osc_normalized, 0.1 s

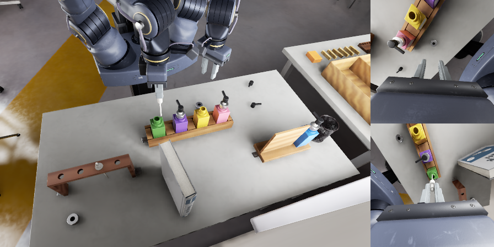R 441 -87 259, 0 0 -100, 92 -39 0, 11. L 360 140 188, 0 0 -100, -91 -41 0, 32. Base. Camera 826 -215 693, -48 28 -83, 44 90 5

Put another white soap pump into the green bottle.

[-0.017, -0.036, -0.010, 0.000, 0.000, 0.000, 0.89, 0.000, 0.000, 0.000, 0.000, 0.000, 0.000, 0.41, 0.000, 0.000, 0.000]
